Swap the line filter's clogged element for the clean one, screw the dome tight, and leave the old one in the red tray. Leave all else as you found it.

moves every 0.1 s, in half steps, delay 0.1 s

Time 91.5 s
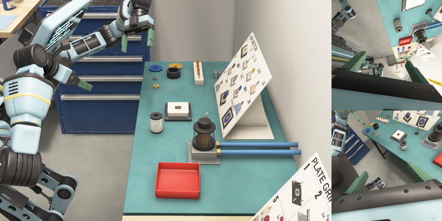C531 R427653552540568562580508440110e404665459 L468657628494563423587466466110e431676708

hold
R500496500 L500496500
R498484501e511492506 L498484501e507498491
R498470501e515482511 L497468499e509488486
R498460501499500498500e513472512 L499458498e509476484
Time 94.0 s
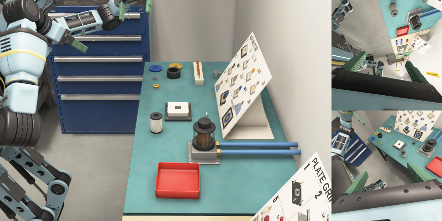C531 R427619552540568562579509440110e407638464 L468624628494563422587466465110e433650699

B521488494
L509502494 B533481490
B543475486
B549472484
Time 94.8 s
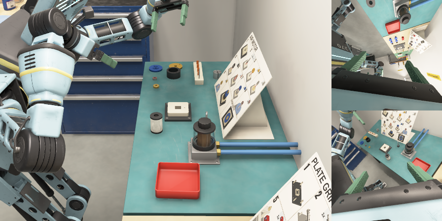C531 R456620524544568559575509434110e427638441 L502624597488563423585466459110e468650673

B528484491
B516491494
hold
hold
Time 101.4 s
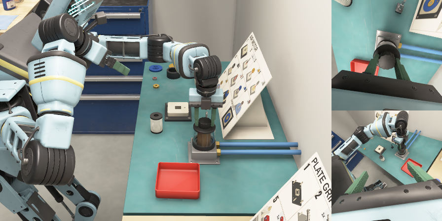C531 R464619515545568558573509433110e436638430 L532693549500600500599500516043e492651614

L500500500500392500500
L500498500500392500500
L500498500500390500500
L500500500500390500500
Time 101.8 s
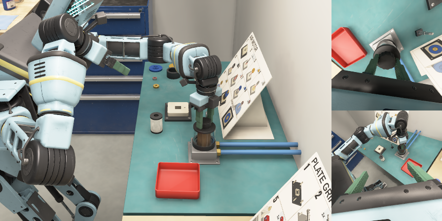C531 R464619515545568558573509433110e436638430 L532693549500600500563500578043e492652614

L500500500500392500500
L500500500500392500500
L500500500500392500500e499510498
L500500500500390500500
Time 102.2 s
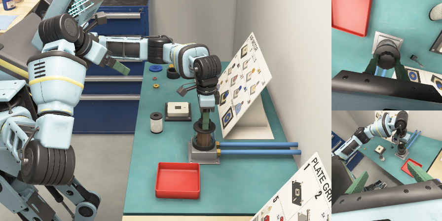C531 R464619515545568558573509433110e436638430 L532693549500600499486501599043e492653614

L500498500500390500500
L500498500500392500500
L500498500500392500500
L500498500500390500500
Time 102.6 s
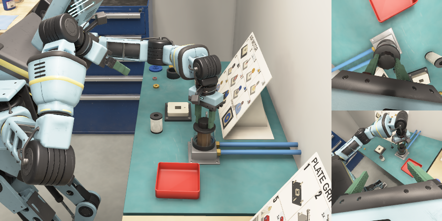C531 R464619515545568558573509433110e435638430 L532693549500600499412501548043e492655614

L500498500500392500500
L500500500500400500500
L500500500500436500500
hold
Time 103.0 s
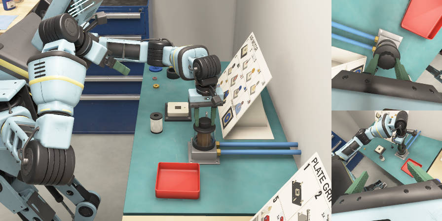C531 R464619515545568558573509433110e435638430 L532693549501600499401501484043e492656613

L500500500500496500500
hold
hold
L500500500500498500510
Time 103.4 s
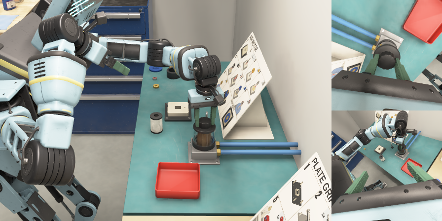C531 R464619515545568558573509433110e435638430 L532693549501600499402501480043e492656613

L500500500500502500500
L500500500500540500500
L500500500500584500500
L501500502500604500500
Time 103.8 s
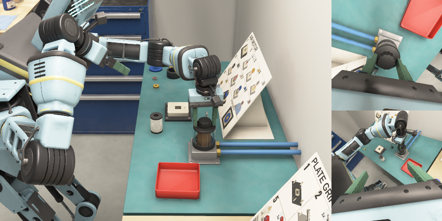C531 R464619515545568558573509433110e435638430 L532693549500600499401501511053e492655614

L501500502500608500500
L500500500500608500500
L499500498500608500500
L500500500500608500500
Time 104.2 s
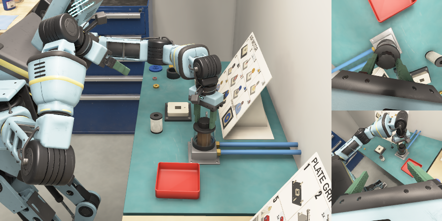C531 R464619515545568558573509433110e435638430 L532693549500600499432501573053e492654614

L500500500500608500500
L500498500500608500500
L500500500500608500500
L500500500500606500500
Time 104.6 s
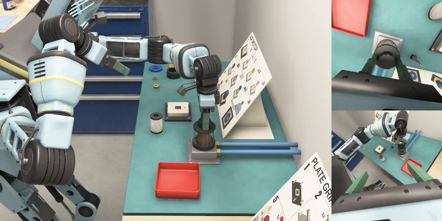C531 R464619515545568558573509433110e435638430 L532693549500600500508500600053e492653614

L500500500500606500500
L500500500498608501500
L500500500501610502500
L500500500500608500500
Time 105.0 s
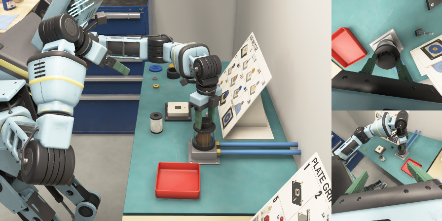C531 R464619515545568558573509433110e435638430 L532693549499600500578501562053e492652614

L500500500500606500500
L501500502500608500500
L500500500498608501500
L500500500499606503500
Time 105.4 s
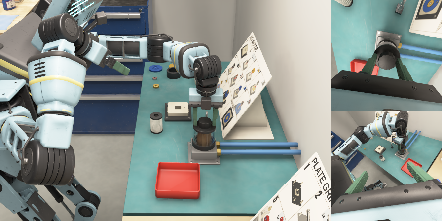C531 R464619515545568558573509433110e435638430 L532693549500600500597500476053e492651614

L500500500500608500500
L500500500500608500500
L500500500500602500477
L500500500500566500500
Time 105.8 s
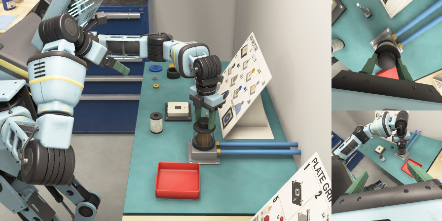C531 R464619515545568558573509433110e435638430 L532693549500600501558501418053e492650614

L500500500500520500500
L500500500500462500500
L500500500500414500500
L500500500500394500500
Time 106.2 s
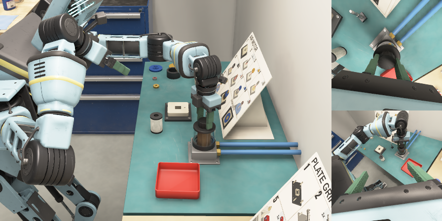C531 R464619515545568558573509433110e435638430 L532693549500600500559500419043e492650614

L500500500500392500500
L500500500500392500500
L500500500500392500500
L500500500500392500500
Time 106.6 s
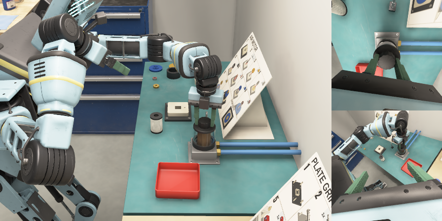C531 R464619515545568558573509433110e435638430 L532693549500600500599500488043e492650614

L500500500500392500500
L500500500500390500500e500508500
L500500500502392499500
L500500500502392499500
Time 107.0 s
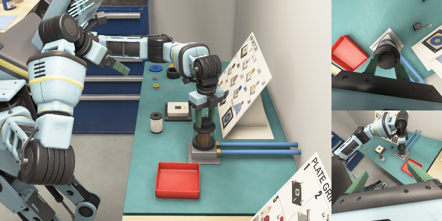C531 R464619515545568558573509433110e435638430 L532693549499600500569501572043e492652614

L500500500500392500500
L500500500502392499500
L500500500502392499500
L500500500502392499500
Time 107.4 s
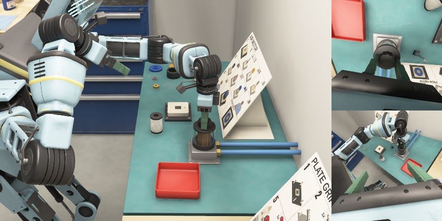C531 R464619515545568558573509433110e435638430 L532693549500600499504501600043e492653614

L500500500502392499500
L500500500502392499500
L500500500502392499500
L500500500500392500500
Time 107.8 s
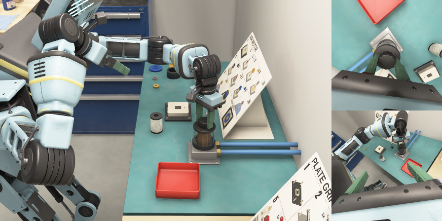C531 R464619515545568558573509433110e435638430 L532693549500600499430501571043e492654614

L500500500500392500500
L500500500500390500500e500512494
L500500500500400500500
L500500500500438500500
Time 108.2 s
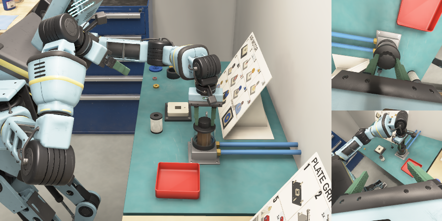C531 R464619515545568558573509433110e435638430 L532692549501600499400501498043e492655614

L500500500500478500500
hold
hold
L500500500500496500510
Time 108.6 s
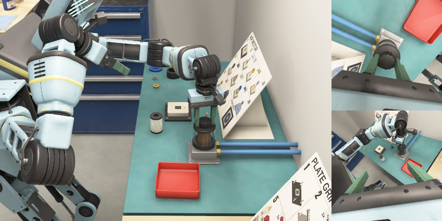C531 R464619515545568558573509433110e435638430 L532692549501600500402501479043e492656613

L500500500500502500500
L500500500500542500500
L500500500500586500500
L500498500500604500500
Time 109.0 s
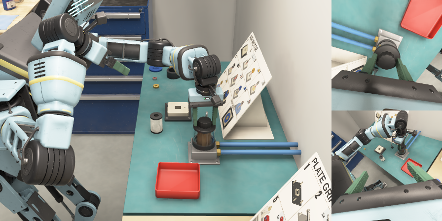C531 R464619515545568558573509433110e435638430 L532693549501600500400501500053e492656613

L500500500500608500500
L501500502500610500500
L500500500501608502500
L500500500501608502500
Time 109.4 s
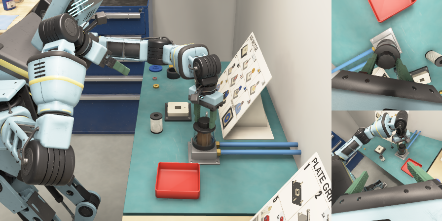C531 R464619515545568558573509433110e435638430 L532692549500600499432501574053e492654614

L500500500500610500500
L500500500498610501500
L500500500498608501500
L500500500500608500500
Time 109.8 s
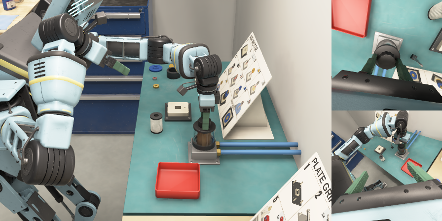C531 R464619515545568558573509433110e435638430 L532692549499600499519501598053e492652614

L500500500500610500500
L500500500500610500500
L500500500498608501500
L500500500498608501500
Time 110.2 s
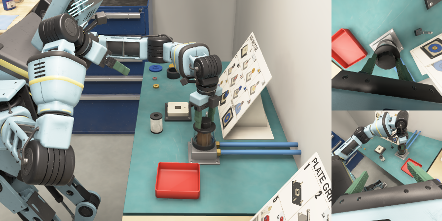C531 R464619515545568558573509433110e435638430 L531692549499600500585501552053e492651614

L501500502500608500500
L500500500500610500500
L500500500500610500500
L500500500500608500500
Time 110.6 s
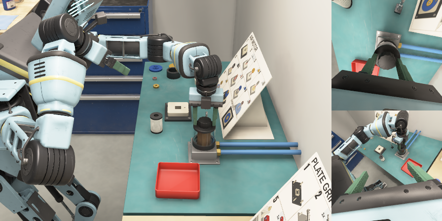C531 R464619515545568558573509433110e435638430 L532692549500600501598501482053e492651614

L500500500500608500500
L500500500500610500500
L500500500501602502477
L500500500501566502500
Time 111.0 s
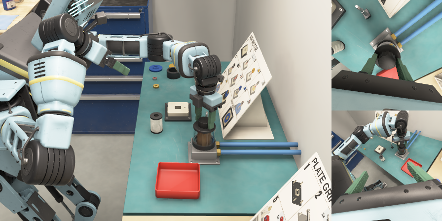C531 R464619515545568558573509433110e435638430 L532692549500600501547501412044e492650614

L500500500500520500500
L500500500500462500500
L500500500500414500500
L500500500500394500500
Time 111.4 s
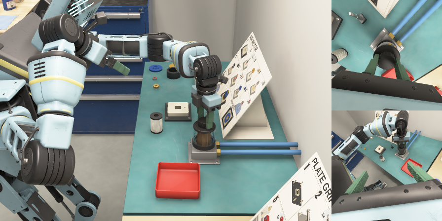C531 R464619515545568558573509433110e435638430 L532692549500600501565501424043e492650614

L500500500500390500500
L500500500500392500500
L500500500500392500500
L500500500500390500500
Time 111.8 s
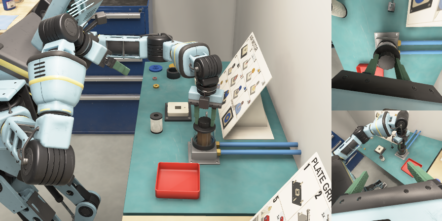C531 R464619515545568558573509433110e435638430 L532692549499600500599501485043e492650614

L499500498500390500500
L499500498502392499500
L502500499502392499500
L502500499502392499500
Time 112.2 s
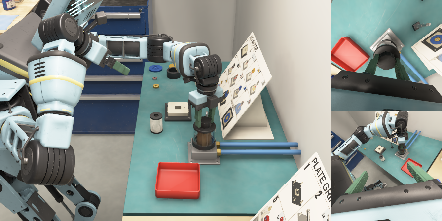C531 R464619515545568558573509433110e435638430 L531692549499600500578501563043e492651614

L502500499501390497500e500508500
L502500499502390499500
L502500499502392499500
L502500499502390499500
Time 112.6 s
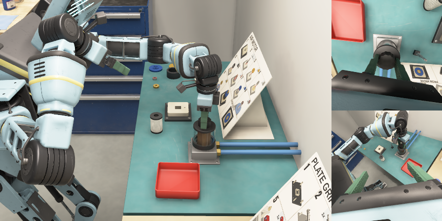C531 R463619515545568558573509433110e435638430 L531692549499600499496501600043e492653614

L502500499502390499500
L503500501502390499500
L503500501502392499500
L503500501503390501500
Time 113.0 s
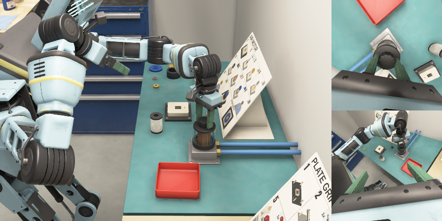C531 R463619515545568558573509433110e435638430 L531692549500600498423501564043e492654614

L503500501503390501500
L501498502503392501500
L501498502503398501500
L501500502503436501500
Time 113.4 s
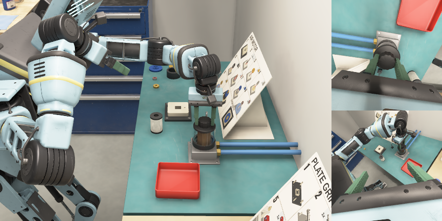C531 R464619515545568558573509433110e435638430 L532692549501600499400501498043e492655614

hold
hold
hold
L501500502501496502510
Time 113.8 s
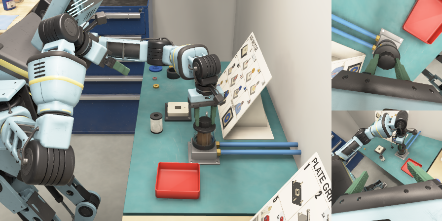C531 R464619515545568558573509433110e435638430 L532692549501600499402501480043e492655613

L501500502501500502500
L501500502501538502500
L501500502501580502500
L501500502501598502500
